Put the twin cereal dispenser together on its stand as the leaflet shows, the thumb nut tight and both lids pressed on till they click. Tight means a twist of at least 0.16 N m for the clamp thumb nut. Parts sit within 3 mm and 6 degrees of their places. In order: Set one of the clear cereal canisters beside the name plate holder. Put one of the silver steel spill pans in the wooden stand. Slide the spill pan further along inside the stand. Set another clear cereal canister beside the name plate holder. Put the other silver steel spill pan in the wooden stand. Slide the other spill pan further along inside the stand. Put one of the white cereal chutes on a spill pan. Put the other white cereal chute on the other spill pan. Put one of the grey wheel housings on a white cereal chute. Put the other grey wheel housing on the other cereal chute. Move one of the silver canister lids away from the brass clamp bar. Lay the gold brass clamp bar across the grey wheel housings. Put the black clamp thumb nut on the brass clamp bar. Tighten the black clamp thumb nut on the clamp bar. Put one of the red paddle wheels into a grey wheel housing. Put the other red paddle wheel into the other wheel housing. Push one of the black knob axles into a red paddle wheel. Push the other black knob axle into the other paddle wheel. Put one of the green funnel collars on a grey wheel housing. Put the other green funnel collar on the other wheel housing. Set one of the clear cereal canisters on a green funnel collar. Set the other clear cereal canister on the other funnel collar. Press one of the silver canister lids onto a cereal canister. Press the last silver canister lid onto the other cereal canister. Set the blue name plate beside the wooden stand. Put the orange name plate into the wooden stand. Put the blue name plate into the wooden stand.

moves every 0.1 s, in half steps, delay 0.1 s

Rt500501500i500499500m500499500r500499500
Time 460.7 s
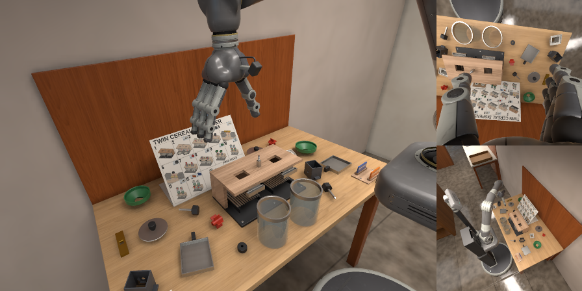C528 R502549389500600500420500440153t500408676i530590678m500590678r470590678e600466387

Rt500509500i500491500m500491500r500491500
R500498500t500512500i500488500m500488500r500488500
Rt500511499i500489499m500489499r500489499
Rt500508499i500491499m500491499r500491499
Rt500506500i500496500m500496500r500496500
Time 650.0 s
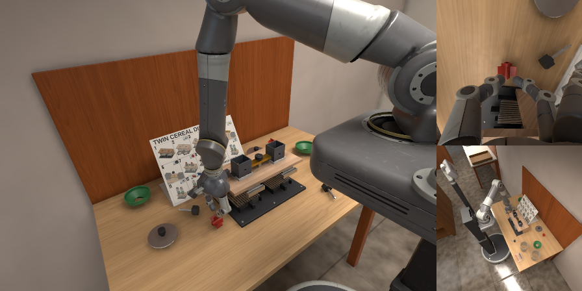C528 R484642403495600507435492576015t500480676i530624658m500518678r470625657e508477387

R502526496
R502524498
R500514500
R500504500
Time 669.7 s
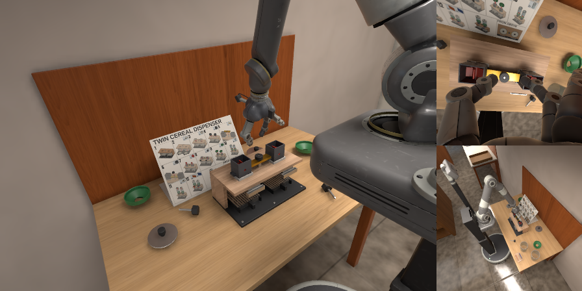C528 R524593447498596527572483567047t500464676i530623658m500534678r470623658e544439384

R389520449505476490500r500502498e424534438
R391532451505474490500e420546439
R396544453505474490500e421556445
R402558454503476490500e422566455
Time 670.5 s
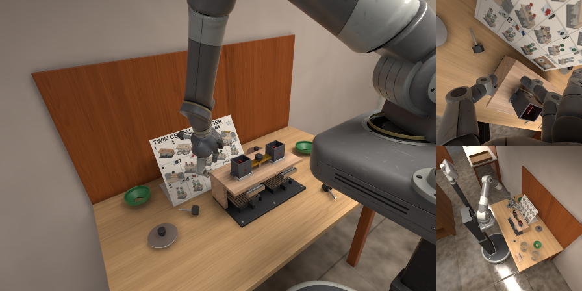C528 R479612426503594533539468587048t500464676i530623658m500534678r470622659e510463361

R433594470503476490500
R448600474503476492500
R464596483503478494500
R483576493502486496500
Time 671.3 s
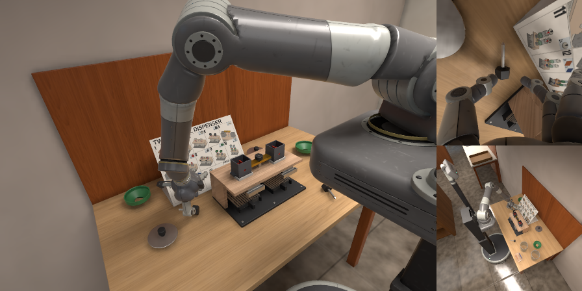C528 R462645418505593537513462592048t500464676i530623658m500534678r470622659e495497355

R500498500500500500500
hold
hold
R500518500
R502538500
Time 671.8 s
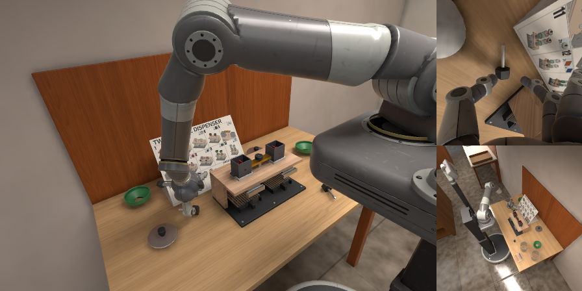C528 R462645418505593537513462592048t500464676i530623658m500534678r470622659e495497355

R502542500500498500500
R500534500
R500520500
hold
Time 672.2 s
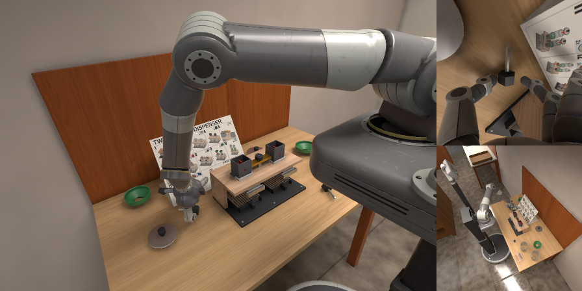C528 R462653418505593537512462592047t500464675i530623658m500534678r470622659e493504355

Rt500498501
Rt500497501
Rt500502501m500496500r500502498
Rt500503501m500495500
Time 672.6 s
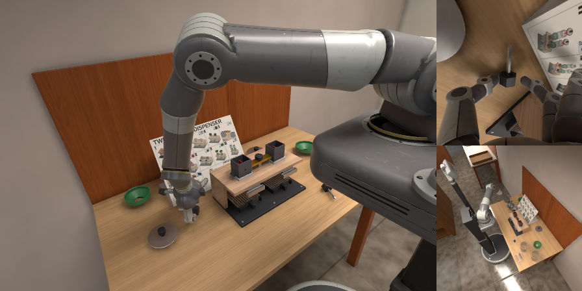C528 R462653418504593537512463592045t500466675i530623658m500534678r470622659e493504356

Rt500503501m500495500
Rt500503501m500495500r500503497
Rt500504501m500495500
Rt500504500m500495500
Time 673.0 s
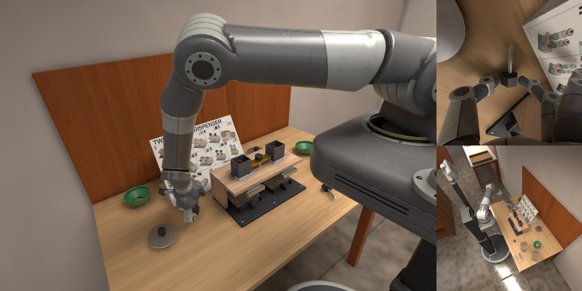C528 R462653418504593537512463592036t500469675i530623658m500529678r470621660e493504356

Rt500499500m500499500
Rt500506498i500499500m500489496r500502498
Rt500513496i500496503m500479492r500499501
Rt500519493i500493506m500471488r500495504
Rt500518494i500494505r500493505
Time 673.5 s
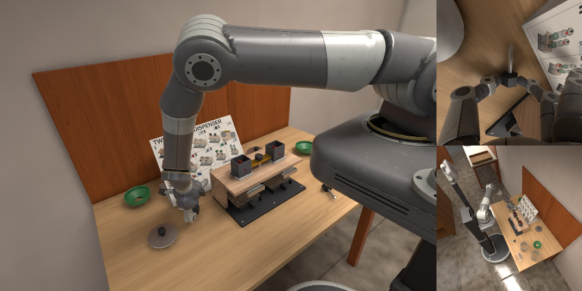C528 R462654418504593537512463592030t500472675i530619662m500525677r470620662e493504356

Rt500518494i500495504r500492506
Ri500495503r500492505
Ri500496503r500492505
Ri500497502r500493504
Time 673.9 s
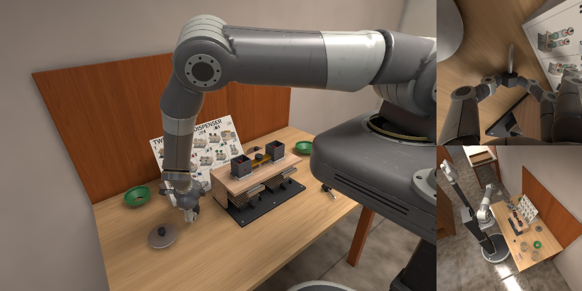C528 R462654418504593537512462592029t500473675i530611668m500525677r470611668e493505356

R500496500i500495503r500493504
R500472500i500498501r500493504
R500442500i500498501r500494503
R500410500i500497502r500496502
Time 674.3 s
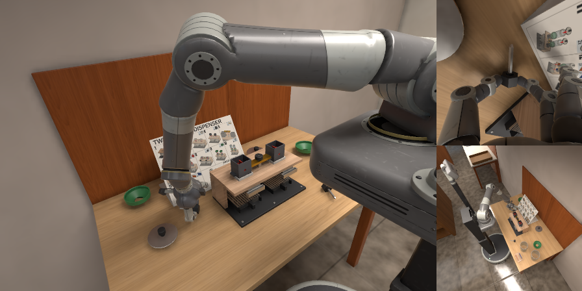C528 R462651418505593537512462592029t500473675i530606671m500525677r470602673e494502355

R500388500
R500378500r500497501
R502376502e542400498
R516378499500506500500i500501499r500497501e550402498
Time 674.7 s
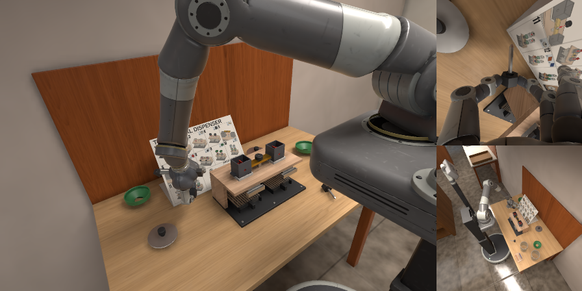C528 R462632418504593537512462592029t500473675i530604673m500525677r470598675e500483353

R536386497498516500500e554408493
R570416492496528498500i500500499m500472489
R599448485496540498500i500498501
R617468486496546500500i500496502
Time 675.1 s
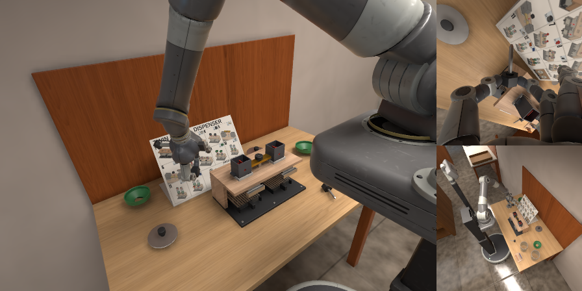C528 R471605417507593535523464591029t500473675i530604672m500525677r470595676e511463352

R621476483498548500500i500495503
R623480483498550498500
R621482483500550496500
R621486485501548494500
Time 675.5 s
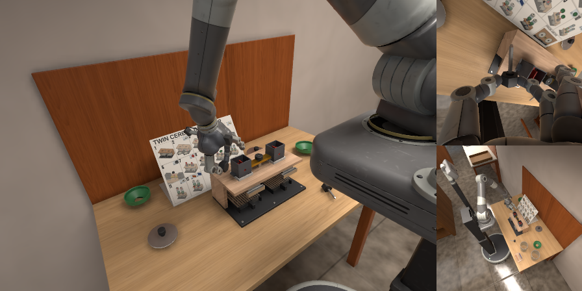C528 R497599413517594529553466578029t500473675i530599675m500525677r470595676e520452350

R617498484501546494500
R589538488502536496500
R556576493502522496500
R526578498502510496500
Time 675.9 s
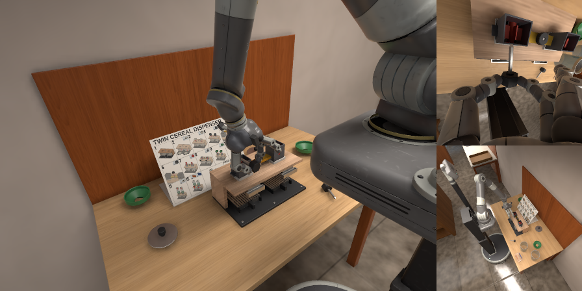C528 R521601410528593522575465556029t500473675i530598676m500525677r470595676e522451349

R506556499
R502526500
hold
R498500500
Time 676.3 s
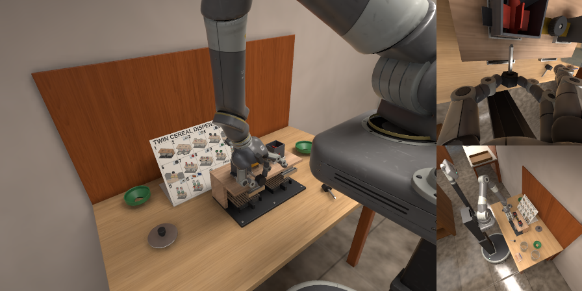C528 R525613409531593522576462552029t500473675i530598676m500525677r470595676e512461352

hold
hold
hold
R498500500502500502500
R496500502504500504500
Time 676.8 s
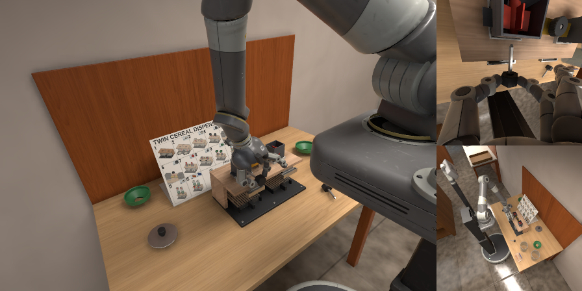C528 R524614409530593522577463552029t500473675i530598676m500525677r470595676e513460352

R494502505506502503500
R495502506504500504500
R495500508502500502500
R495500508
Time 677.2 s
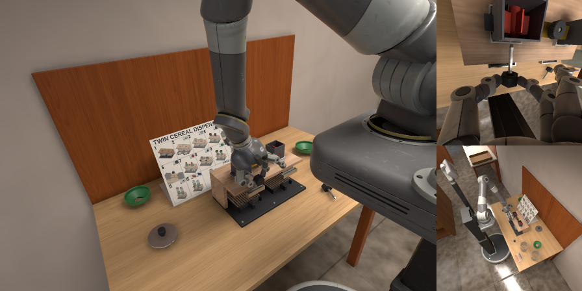C528 R523614410528593524578463551029t500473675i530598676m500525677r470595676e512461351

R495500508
R495498508
R495498510
R493500511
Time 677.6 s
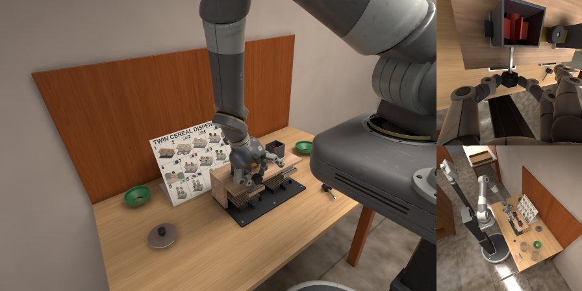C528 R522614412528593525578463550029t500473675i530598676m500525677r470595676e512462351

R493500509
R495500508
R495498508
R493498509
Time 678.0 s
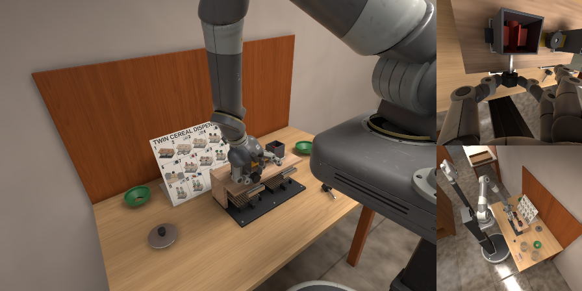C528 R520614414528593525578463551029t500473675i530598676m500525677r470595676e511462353

R493500509
R495500508
R495500508
R495498508
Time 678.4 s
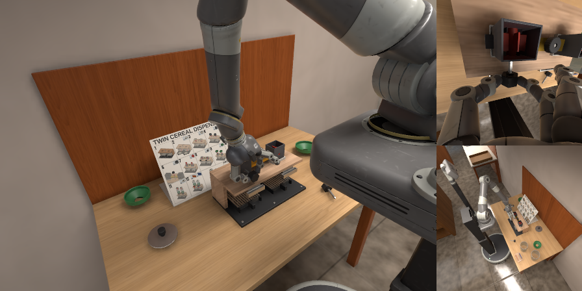C528 R519614416528593525578463550029t500473675i530598676m500525677r470595676e511463354

R493498509
R493500509
R495500508
R495500508
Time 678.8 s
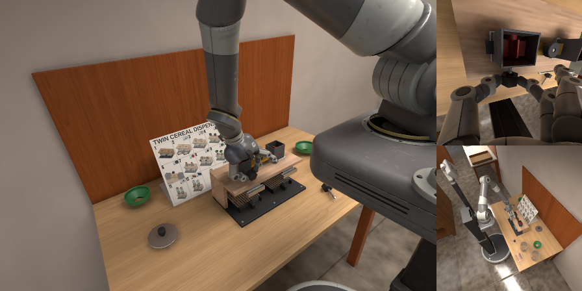C528 R518614418528593525578463550029t500473675i530598676m500525677r470595676e510463355

R495498510
R495498510
R495500508
R495500508
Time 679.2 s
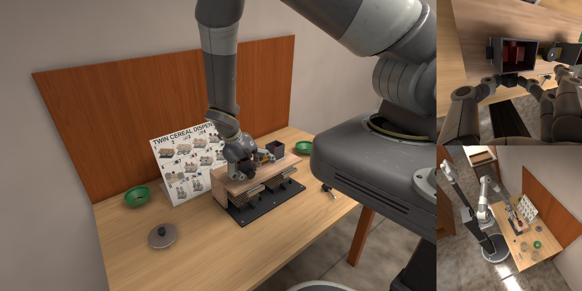C528 R516614420528593525578463551029t500473675i530598676m500525677r470595676e510464356

R495500508
R495498508
R495498506
hold
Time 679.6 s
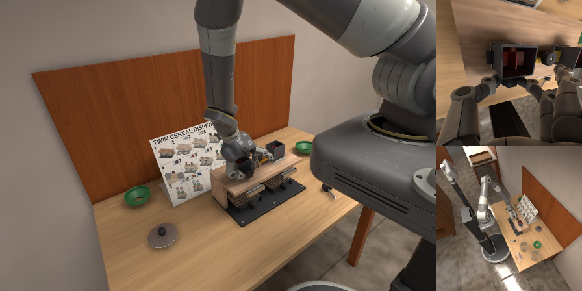C528 R515614422528593525578463551029t500473675i530598676m500525677r470595676e510464357

hold
R500500500
Re503498506
hold
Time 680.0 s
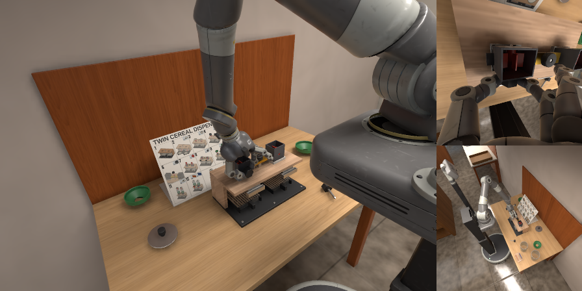C528 R515614423528593525578463551029t500473675i530598676m500525677r470595676e510465357

hold
hold
Re503496506
Re508490519
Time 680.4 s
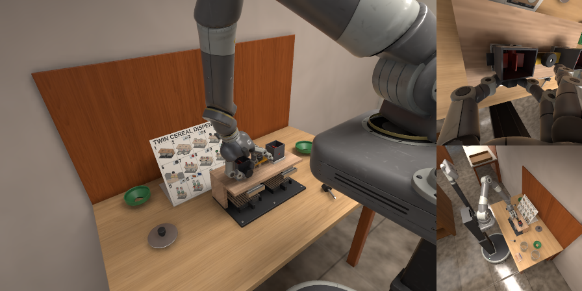C528 R515614423528593525578463551029t500473675i530598676m500525677r470595676e510464358

Re513486529
Re515486531
Re515486531
Re513488533
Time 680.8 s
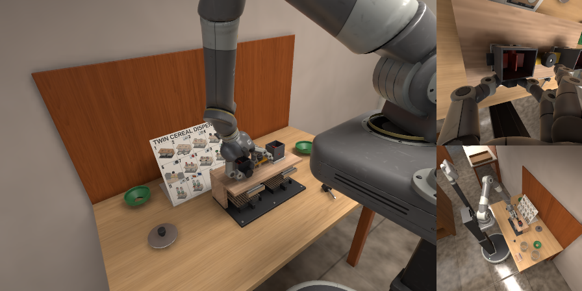C528 R515614423528593525578463551029t500473675i530598676m500525677r470595676e512462364

Re513488533
Re515490533
Re517490533
Re517490535
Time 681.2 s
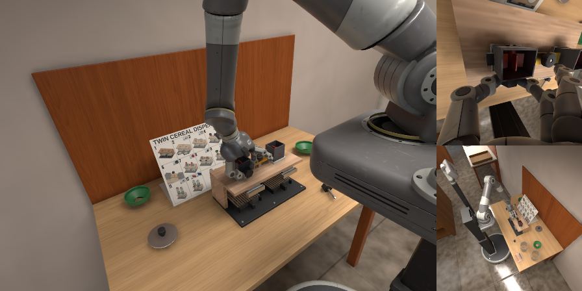C528 R515614423528593525578463551029t500473675i530598676m500525677r470595676e515459371

Re517490535
Rt500511497m500483495e515492529
R500498500t500502499m500497499
Rt500499500m500501500
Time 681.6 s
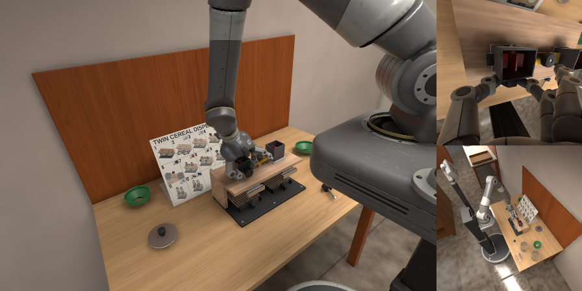C528 R515614423528593525578463551030t500473675i530598676m500525678r470595676e518458378

R500498498t500497500m500502500
R500496500t500497500m500503500
R500496500t500494500i500505497m500506500r500505497
Rt500494500i500514491m500506500r500516491
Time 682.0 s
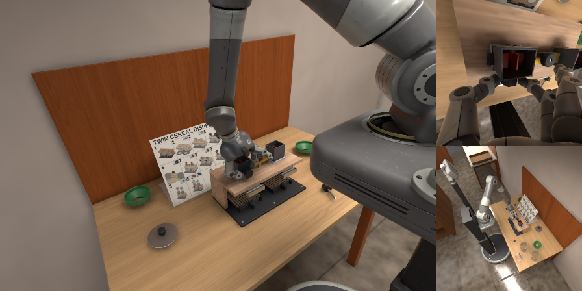C528 R515613423528593525578463550036t500470675i530598676m500529678r470595676e519457378

R500498500i500516490r500520488
R505496492500498500500t500497500i500516489r500519488
R520490474498496500500i500514490m500501500r500515490
R527470466496488500500i500510492e536462495
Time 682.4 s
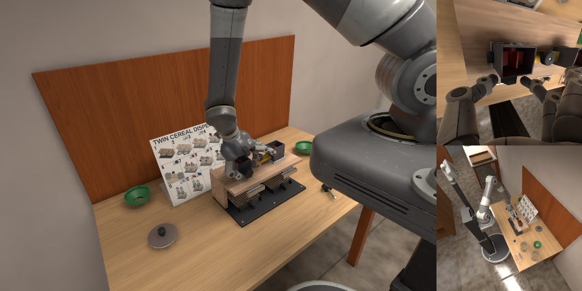C528 R515613422528593525578463551046t500465675i530614666m500534678r470614665e519456377

R518432476488470501500i500506495r500506495
R507400493482454502500i500503497
R506390501482448502500
R504392502482448502500
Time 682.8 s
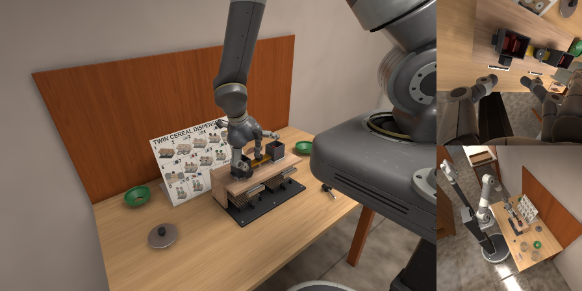C528 R519596417520595523561470573047t500464675i530624658m500534678r470624657e535443377

R504398502484450501500
R508406503486452501500
R514414503488454501500
R518422504490454501500
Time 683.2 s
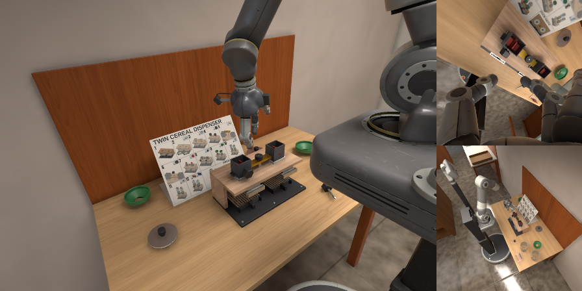C528 R520574417510598519529479593047t500464675i530624657m500534678r470625657e562429374

R523428506490454503500
R531434509490456503500
R539442513492456503500
R545450514494454505500
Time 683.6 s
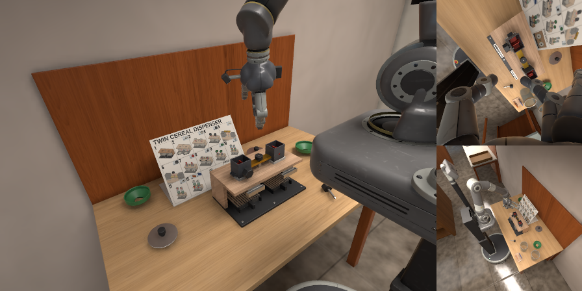C528 R525560418503599516499484599047t500464675i530624657m500534678r470625657e580424363

R556460517494454505500
R568472518496456504500
R572478522497456506500
R576486521499456506500
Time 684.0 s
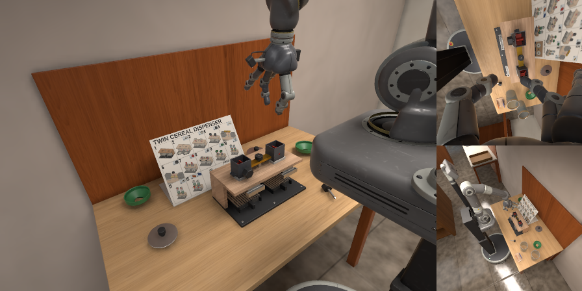C528 R539550422493599511462487592047t500464675i530624657m500534678r470625657e592423353

R580496523500458504500
R582502525500458504500
R580506523501458506500
R578510523503458508500
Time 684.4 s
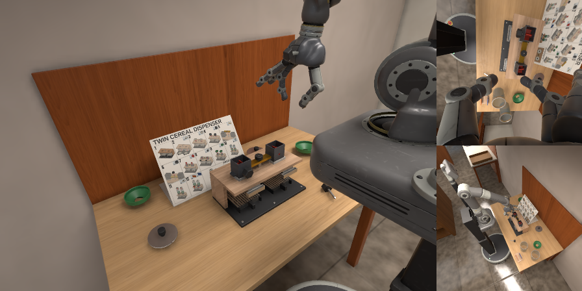C528 R557549427484598507435484574047t500464675i530624657m500534678r470625657e599424348

R576512521505460506500
R572516522505462506500
R566518520505464506500
R566518520505466506500
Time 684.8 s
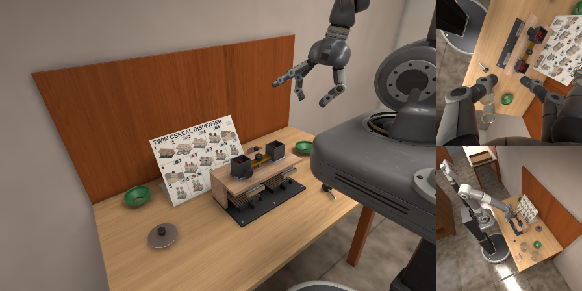C528 R573552432476597504417477551047t500464675i530624657m500534678r470625657e599424352

R564518519506466505500
R560520517506468505500
R558522517506470505500
R558522519506470505500
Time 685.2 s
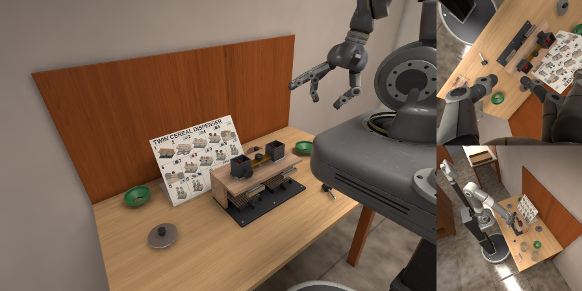C528 R587557436470595501408471528047t500464675i530624657m500534678r470625657e593424362

R558532517507470507500
R558544517507470507500
R556550517509470507500
R545552512506476505500
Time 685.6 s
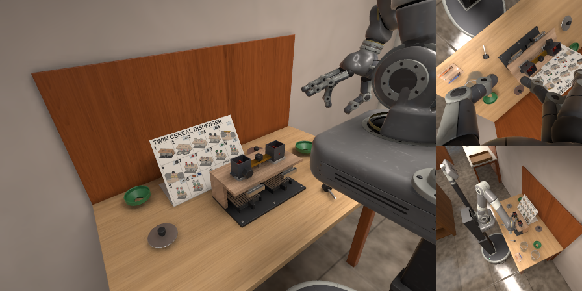C528 R598563439465594499407465507047t500464675i530624657m500534678r470625657e583427383

R527554506504486504500e512528569
R510556503e528520546
R506558501502498500500e545516532
R506558499502498500500e555516527
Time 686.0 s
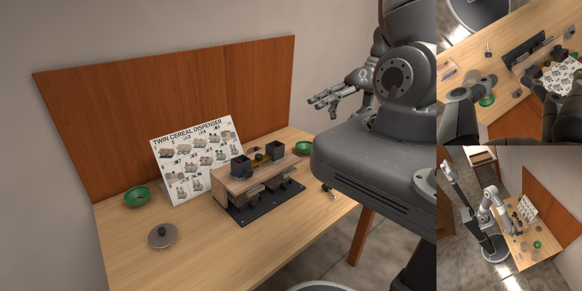C528 R604577441462592497408462495047t500464675i530624657m500534678r470625657e586434400

R504568500e563522535
R500580500e568532542
R500590500502500498500e576542548
R500602500e587556551
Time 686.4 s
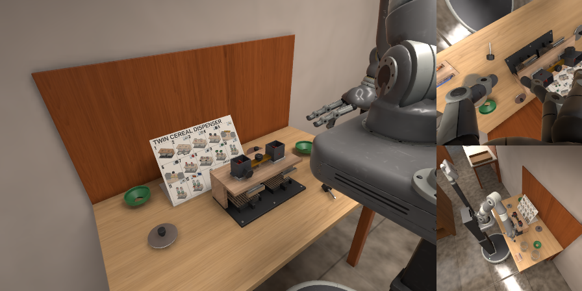C528 R605591441462592497408461494047t500464675i530624657m500534678r470625657e600440409

R500612500e597572552
R500620500e603588551
R500624500e610602543
R502624500502500500500e615612530
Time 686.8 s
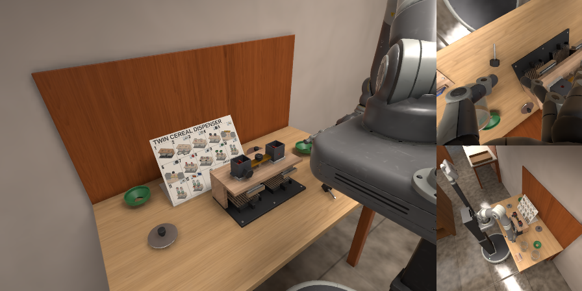C528 R605619441462592497408462493047t500464675i530624657m500534678r470625657e620456421

R502618500e608616517
R500592502e579594507
R500564500e550566502
R500534500
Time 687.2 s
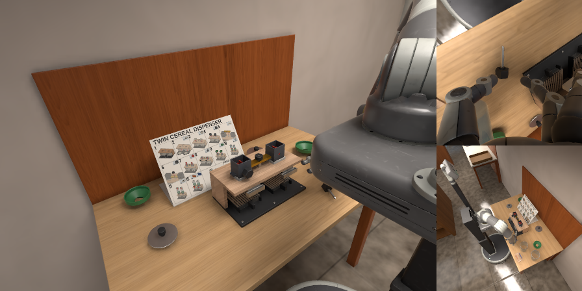C528 R605642442462592497408461493047t500464675i530624657m500534678r470625657e641480427

hold
hold
hold
hold
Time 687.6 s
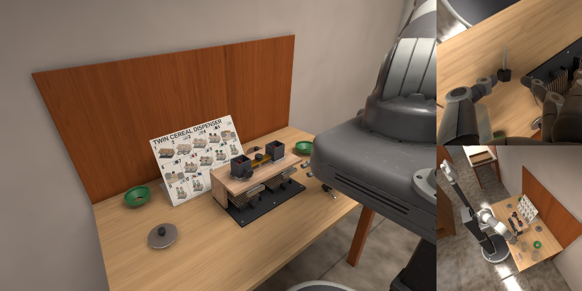C528 R605645442462592497408462493047t500464675i530624657m500534678r470625657e644485427

R497518506
R491538515500500498500e507538513
R493542513
R498536504
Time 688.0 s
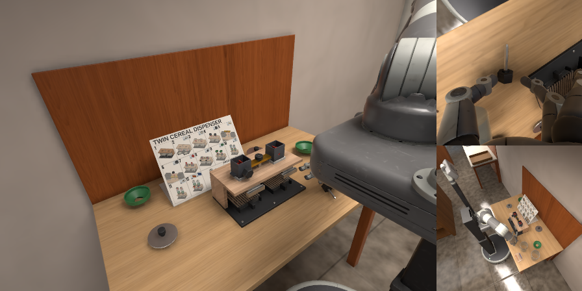C528 R604650444463593497408462493047t500464675i530624657m500534678r470625657e645489429

R500520498
Rt500498501
Rt500496502
hold
